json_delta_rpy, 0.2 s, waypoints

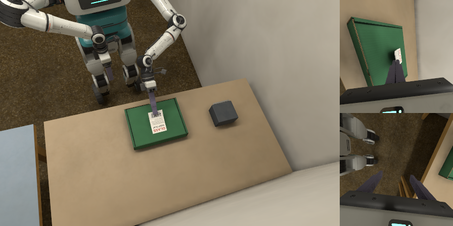R 359 -81 950, 5 0 -100, 100 1 5, 100. L 688 61 951, 78 -10 -62, 61 -8 79, 0. Base. Camera 1084 -145 1959, -33 25 -91, 42 90 10

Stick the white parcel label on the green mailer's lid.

{"right": {"position": {"x": 0.0, "y": 0.0, "z": -0.4}}, "left": {"position": {"x": -5.0, "y": 0.8, "z": -13.0}, "rotation": {"roll": 0.0, "pitch": 0.0, "yaw": 0.1}}, "base": {"forward": 0.2, "left": 0.0, "turn_left": 0.0}}
